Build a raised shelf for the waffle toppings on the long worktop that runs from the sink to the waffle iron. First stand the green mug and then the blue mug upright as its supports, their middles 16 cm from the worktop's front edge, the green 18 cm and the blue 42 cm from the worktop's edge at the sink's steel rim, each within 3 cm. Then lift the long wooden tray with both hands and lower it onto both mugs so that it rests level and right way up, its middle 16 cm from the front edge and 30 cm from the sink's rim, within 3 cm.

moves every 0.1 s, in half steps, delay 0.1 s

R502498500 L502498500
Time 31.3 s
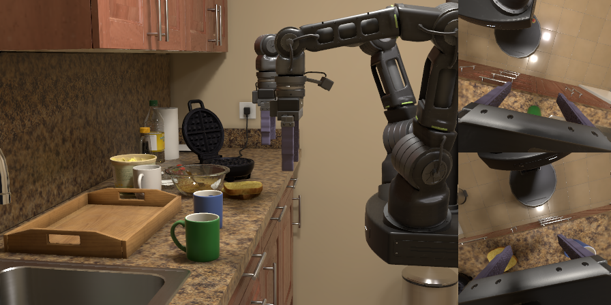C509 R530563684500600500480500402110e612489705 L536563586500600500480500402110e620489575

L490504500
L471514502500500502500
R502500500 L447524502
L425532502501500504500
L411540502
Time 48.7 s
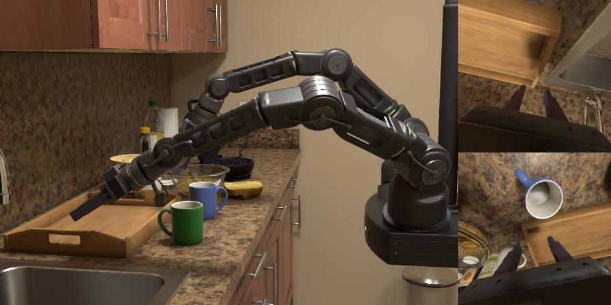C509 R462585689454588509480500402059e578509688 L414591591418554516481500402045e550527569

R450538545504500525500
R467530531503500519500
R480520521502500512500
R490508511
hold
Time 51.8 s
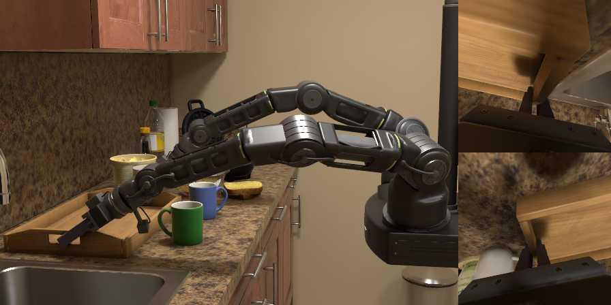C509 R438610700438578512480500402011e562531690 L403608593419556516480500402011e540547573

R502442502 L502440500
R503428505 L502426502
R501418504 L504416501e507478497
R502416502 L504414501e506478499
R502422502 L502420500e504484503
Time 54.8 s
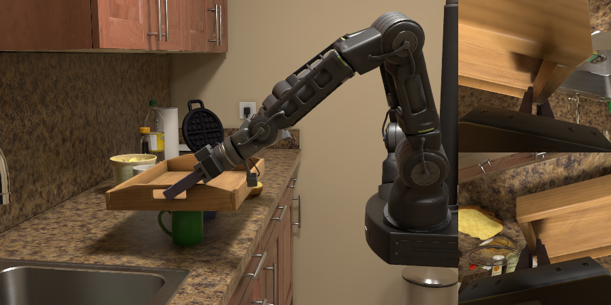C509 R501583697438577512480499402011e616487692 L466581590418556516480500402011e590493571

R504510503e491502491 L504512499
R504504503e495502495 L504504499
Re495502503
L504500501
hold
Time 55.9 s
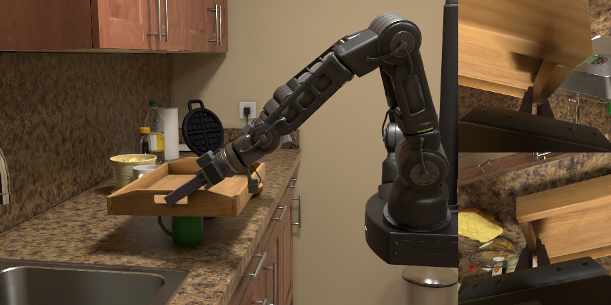C509 R501585697437577513480500402011e616487690 L466584590418554517480500402011e588494571

R502498500500500500500
hold
hold
L502498500500500500500
hold
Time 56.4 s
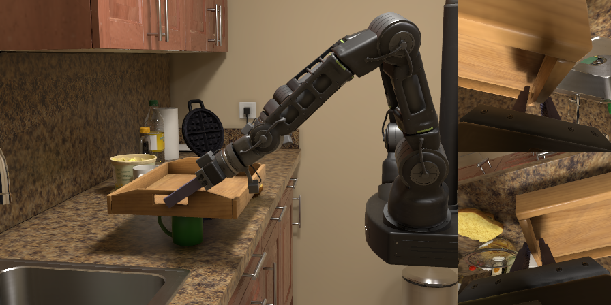C509 R501585697437577513480500402028e616487690 L467584590418555516480500402031e588494571

hold
L502496500
R510486502500500498500 L508482499
R518470501499500496500 L516464499500500498500
R518468499499500496500 L518464501499500496500
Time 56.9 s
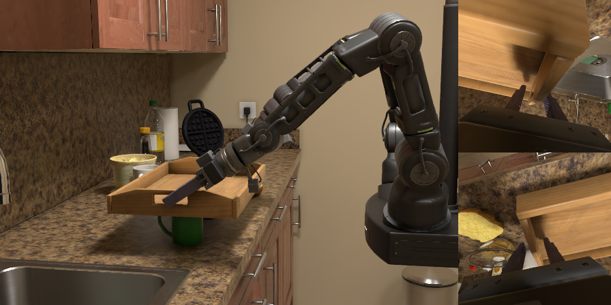C509 R502584697438577513480500402044e617487691 L467583590418555517480500402044e590493571

R512478500499500496500 L512476502499500496500
R506484499499500496500 L506484499499500496500
R508484499499500496500 L505484493499498496500
R510482500501500494500 L509482493499498494500
R510482500501500494500 L512482502499502494500
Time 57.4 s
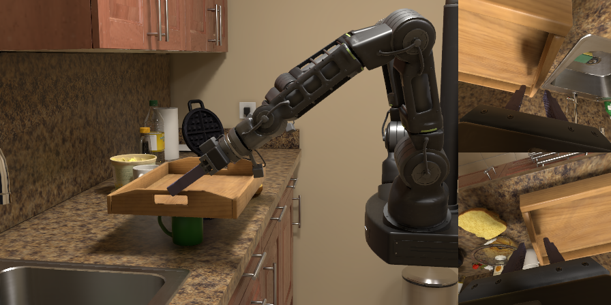C509 R505578697441580511480500402044e621487698 L470576589420559515481499402044e596492570

R510484500499500496500 L510484504501504494500
R510486500499500496500e504500513 L510484502501502494500e510498500
R510486500499500494500 L509484497501502494500e516508500
R510484500499500494500 L512484502501502494500e516506504
R509480497499500496500 L510478502499500496500e511494506
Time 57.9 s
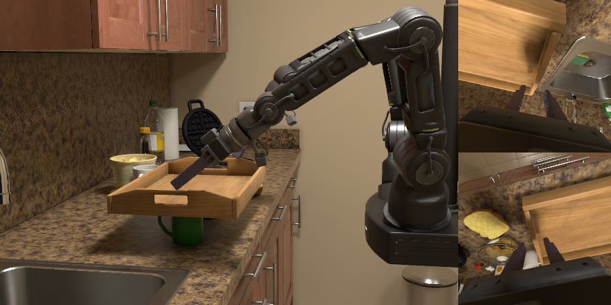C509 R507574697445583511480500402044e622487701 L472573589424563515481500402044e599492569

R516470499497500491500 L517472497498500490500e515494510
R529444494495500481500 L527446494497500481500
R533438493495500479500 L533436497495500481500
R527452496497500483500 L525450498496500485500
R516472499500500490500 L514472498498500490500
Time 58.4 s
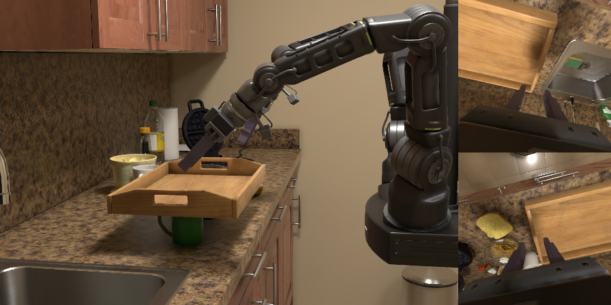C509 R512563695456589508481500402044e624487706 L477561588432572513481500402044e605490572

R506488499
L502496498
hold
hold
hold
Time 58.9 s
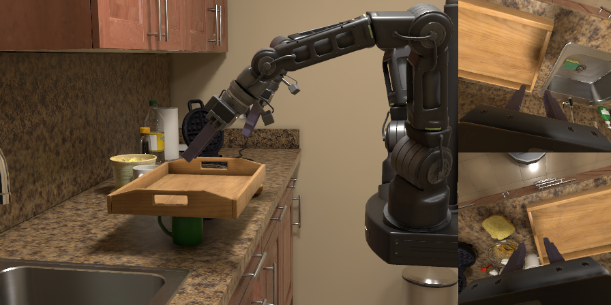C509 R514559695460591508481500402044e624487705 L479558587436575512481500402044e605489572

hold
hold
hold
hold
hold
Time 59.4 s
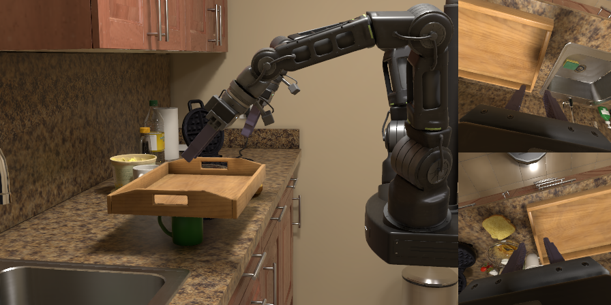C509 R514559695460591508481500402044e624487705 L479558587436575512481500402044e605489572

hold
hold
hold
hold
hold
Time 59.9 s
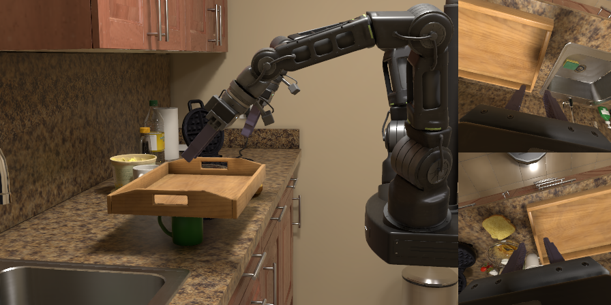C509 R514559695460591508481500402044e624487705 L479558587436575512481500402044e605489572

done
